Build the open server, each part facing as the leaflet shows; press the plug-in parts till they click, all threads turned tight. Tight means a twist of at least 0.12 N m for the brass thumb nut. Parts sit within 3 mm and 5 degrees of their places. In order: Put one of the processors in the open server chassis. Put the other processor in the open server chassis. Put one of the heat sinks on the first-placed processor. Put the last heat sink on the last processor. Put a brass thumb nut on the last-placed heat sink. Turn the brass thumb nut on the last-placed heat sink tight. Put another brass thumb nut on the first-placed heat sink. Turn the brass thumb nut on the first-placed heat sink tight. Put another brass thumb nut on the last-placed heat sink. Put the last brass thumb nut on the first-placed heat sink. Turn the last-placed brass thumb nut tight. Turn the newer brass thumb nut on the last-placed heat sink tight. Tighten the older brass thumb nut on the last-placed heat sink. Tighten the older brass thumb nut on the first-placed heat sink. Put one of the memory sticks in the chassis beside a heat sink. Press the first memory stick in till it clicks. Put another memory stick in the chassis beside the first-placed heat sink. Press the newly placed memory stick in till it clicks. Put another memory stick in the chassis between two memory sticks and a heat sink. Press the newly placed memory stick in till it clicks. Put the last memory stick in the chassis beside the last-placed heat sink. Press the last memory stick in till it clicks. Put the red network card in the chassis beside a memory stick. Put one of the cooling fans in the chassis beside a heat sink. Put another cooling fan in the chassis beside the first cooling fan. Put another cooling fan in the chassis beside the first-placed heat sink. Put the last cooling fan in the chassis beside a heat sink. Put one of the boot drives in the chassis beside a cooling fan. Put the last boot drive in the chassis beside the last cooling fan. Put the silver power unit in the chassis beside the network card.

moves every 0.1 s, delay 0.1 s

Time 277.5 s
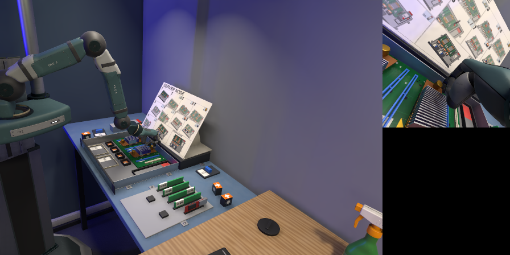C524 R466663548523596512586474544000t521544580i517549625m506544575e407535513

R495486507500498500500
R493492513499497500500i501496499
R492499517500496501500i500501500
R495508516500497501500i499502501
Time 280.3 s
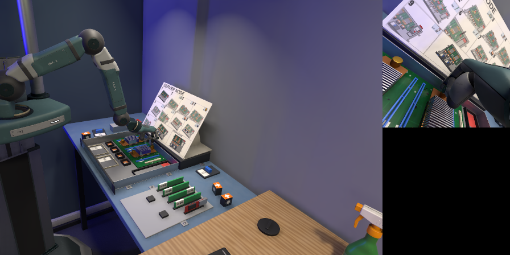C524 R464663555523597513584474548000t521544580i518548624m506544575e406536517

R506503491
R504501490500502500500
R504501489500502500500
R504500489500502500500i500497499
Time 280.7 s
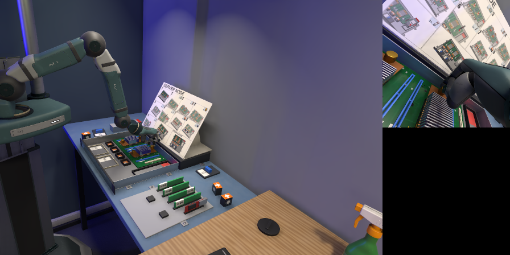C524 R466664551523596513585474545000t521544580i517553626m506544575e407537515

R502500489i500496499
R499499490500502500500i500495499
R498496492i500495498
R497492495i500495498
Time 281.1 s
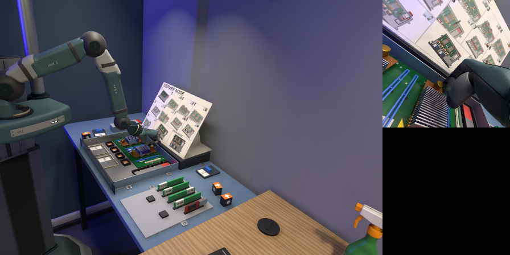C524 R466663548523596512586474544000t521544580i517550625m506544575e408536513

R496488501499499500500i500498499
R495487507500498500500
R493492514500497500500i500498500
R493499517500496501500i500499500
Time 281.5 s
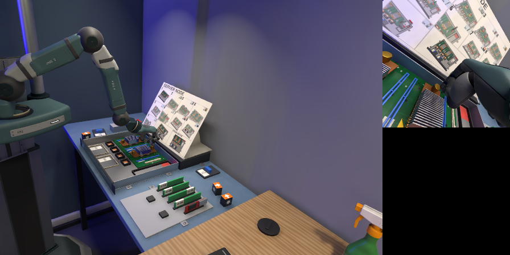C524 R464659551523596513585474546000t521544580i517548624m506544575e405532514

R495508515i500500501
R499513510500498500500
R503512503500500500500
R506508495500501500500
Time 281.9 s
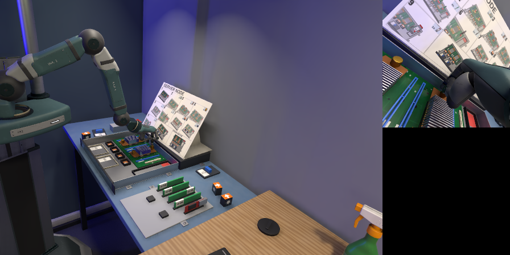C524 R464663555522597513584475548000t521544580i517547624m506544575e406536517

R505503491500502500500
R504501490500502500500
R504501489500502500500
R503501488500502500500
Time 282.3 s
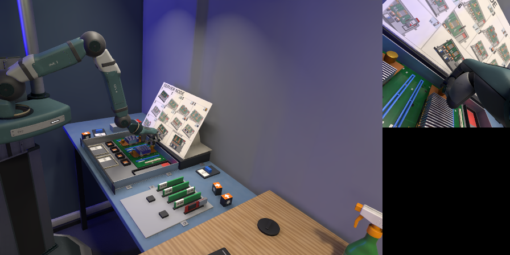C524 R466664552523597512585474546000t521544580i517552626m506544575e407537515

R501500488500502500500
R498500489i500495498
R497496492500501500500i501494498
R497492495
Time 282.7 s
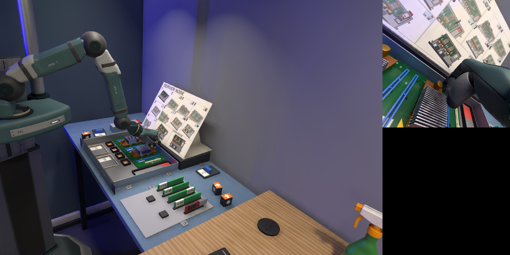C524 R466663548523597512586474544000t521544580i517548625m506544575e408536513

R495488501i500498499
R494486507500498500500i500499500
R493492514500497500500
R493500517500496500500i500501500
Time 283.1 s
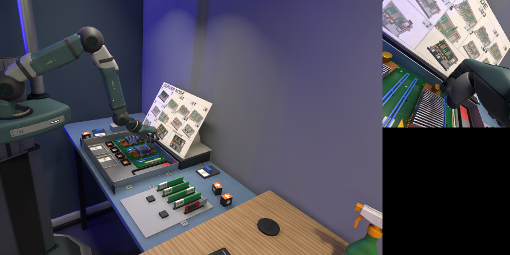C524 R464659551523596513585474546000t521544580i518545624m506544575e405532514

R496508515500497500500i500503501
R499513510500498500500
R503512502500500500500i500501501
R505507495500501500500
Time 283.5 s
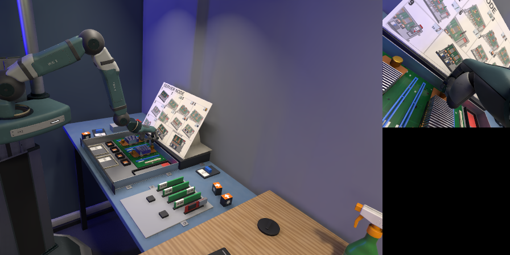C524 R464663555523597513584474548000t521544580i518548625m506544575e406536517

R505503491500502500500
R504501491500502500500i499501500
R504501489500502500500
R503501487500502501500i499499500
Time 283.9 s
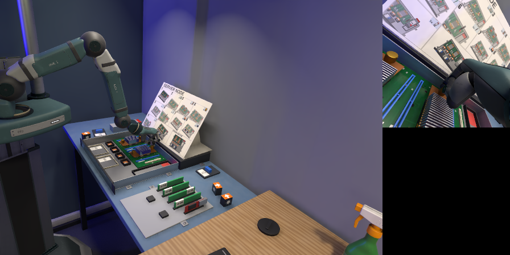C524 R466664552523596513585473546000t521544580i517551625m506544575e407537516

R501501487500502501500
R498500489i501495499
R498496493500501500500i500496499
R498492496i501495498
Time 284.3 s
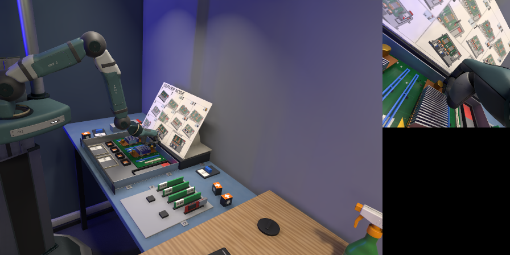C524 R466663548523597512586474544000t521544580i517549625m506544575e408536513

R496488501500499500500i501495498
R494486507500498500500
R493491514500497500500i500499500
R492499518500496500500i500501501
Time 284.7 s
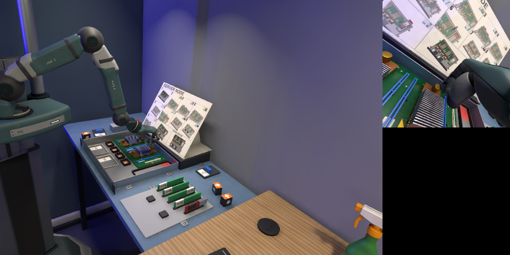C524 R464659551523597512585474546000t521544580i518546624m506544575e405532514

R496508515500497500500
R499513509i500501500
R503512502
R506508495500501500500
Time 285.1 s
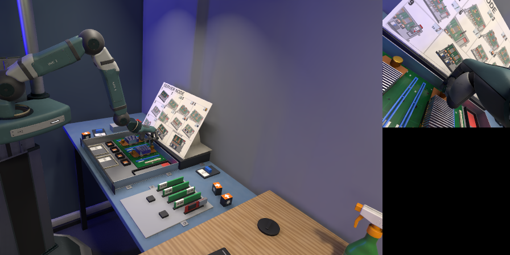C524 R464663555522597513584474548000t521544580i518546624m506544575e406536517

R506503491500502500500
R504501490500502500500
R504501488500502500500
R503501487500502500500i499500500
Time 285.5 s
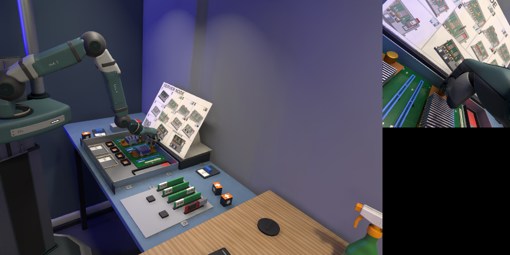C524 R467664552523596513585474546000t521544580i517551625m506544575e407537516

R500501487500502501500
R498500489i500497499
R497496493500501500500i500496499
R497492495i500496499
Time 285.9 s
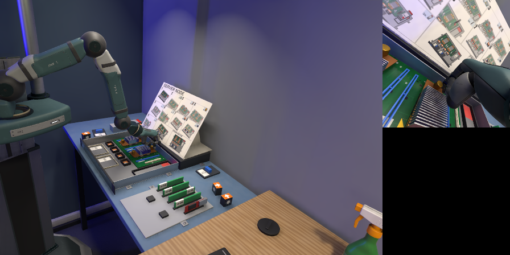C524 R466663548523597512586474544000t521544580i517549625m506544575e408536513

R496488501500499500500i500497499
R494486507500498500500
R493492514500497500500
R492499517500496500500i500501500
